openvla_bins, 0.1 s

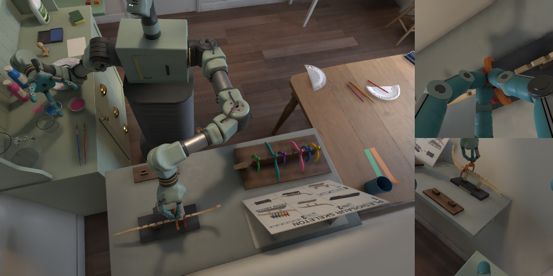R -573 -144 881, 69 69 -22, -72 67 -16, 142, tips 0 -82 147, 71 41 147, -71 41 147. L -107 268 801, 10 87 48, -97 19 -14, 1, tips 0 14 146, 5 -3 146, -6 -3 146. Base. Camera 1017, 5 -43 -90

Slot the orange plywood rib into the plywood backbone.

128 128 128 128 128 128 255 128 128 128 128 128 128 128 128 128 128 128 128 128 128 128 5 128 128 128 128 128 128 128 128 128 128 128 128
